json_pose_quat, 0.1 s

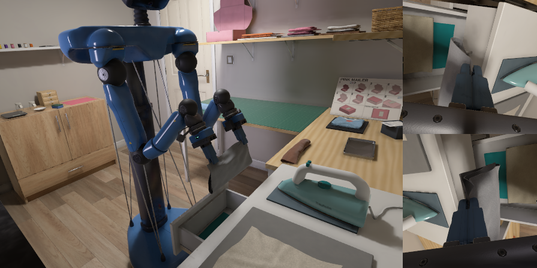R 485 -97 956, 51 0 -86, -86 0 -51, 3. L 485 124 955, 51 0 -86, 86 0 51, 4. Base. Camera 991 -733 1380, -62 70 -36, 76 64 -6
{"right": {"position": [0.485, -0.097, 0.956], "rotation": [0.187, -0.682, 0.682, -0.187], "gripper": 0.003}, "left": {"position": [0.485, 0.124, 0.955], "rotation": [0.187, 0.682, 0.682, 0.186], "gripper": 0.004}, "base": [0.000, 0.000, 0.000]}

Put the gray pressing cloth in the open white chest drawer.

{"right": {"position": [0.496, -0.097, 0.919], "rotation": [0.188, -0.681, 0.682, -0.188], "gripper": 0.000}, "left": {"position": [0.496, 0.124, 0.917], "rotation": [0.188, 0.682, 0.682, 0.187], "gripper": 0.007}}
